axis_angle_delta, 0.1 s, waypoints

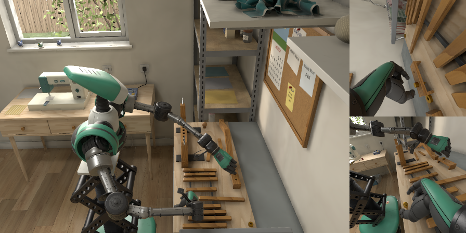R 408 -297 78, -62 36 -70, 50 87 0, 29, tips 15 16 124, 15 77 125, 6 43 74, -10 40 66, -21 39 59. L 699 -77 81, 68 19 -71, -26 96 0, 19, tips 15 -23 124, 15 -70 125, 6 -43 75, -10 -40 66, -22 -39 60. Base. Camera 425 -1316 1185, -2 85 -52, 100 0 -3

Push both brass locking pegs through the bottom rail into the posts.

right position: -0.2 0.1 -0.9; rotation: -0.51 0.19 -0.84 0.2; gripper: 2.2; thumb: 0.0 0.5 0.0; index: 0.0 -0.5 0.0; middle: 0.0 0.0 0.0; ring: 0.0 0.0 0.0; little: 0.0 0.0 0.0
left position: 0.4 0.2 -1.1; rotation: -0.52 -0.05 0.85 0.3; gripper: 1.2; thumb: 0.0 -0.6 0.0; index: 0.0 0.3 0.0; middle: 0.0 0.0 0.0; ring: 0.0 0.0 0.0; little: 0.0 0.0 0.0
base: 0.0 0.1 0.0
